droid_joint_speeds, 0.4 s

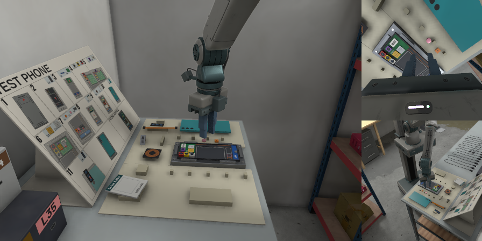R joints -3 55 -36 94 41 45 -31, 577 -202 53, 0 -1 -100, -35 -94 1, 26. Torso joints 559. Camera 391 393 390, 37 -82 -44, -91 -41 -1

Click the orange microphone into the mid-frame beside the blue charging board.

[0.24, -0.05, 0.19, 0.00, -0.19, -0.09, -0.73, 0.76, 0.000]
